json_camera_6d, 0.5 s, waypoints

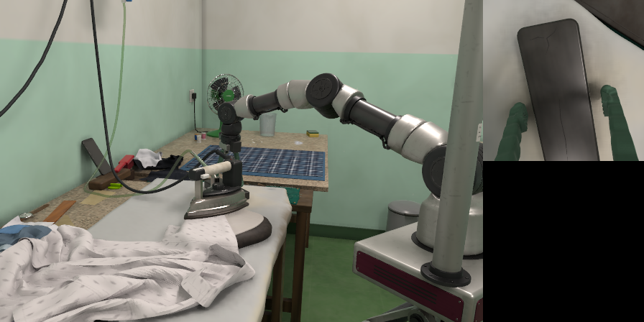R -50 86 1475, -7 95 32, 82 -12 56, 96. Camera 474, 2 -97 -24
{"arm": {"position": [-0.050, 0.086, 1.475], "rotation": [-0.568, -0.301, 0.766, 0.820, -0.122, 0.559], "gripper": 0.096}}

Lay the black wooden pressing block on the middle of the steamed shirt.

{"arm": {"position": [-0.051, 0.085, 1.476], "rotation": [-0.565, -0.315, 0.762, 0.821, -0.123, 0.558], "gripper": 0.064}}
